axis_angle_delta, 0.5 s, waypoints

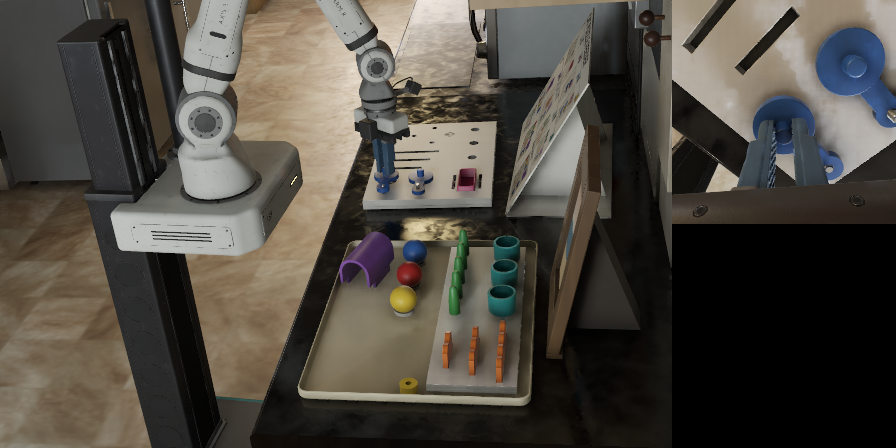R 375 105 53, 0 0 -100, 84 -55 0, 12. Base. Camera 871 -1665 939, -29 83 -48, 96 27 -11

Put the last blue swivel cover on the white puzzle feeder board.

position: 0.0 0.0 -0.9; rotation: -0.04 0.05 -1.00 0.5; gripper: 4.1
base: 0.0 0.0 0.0
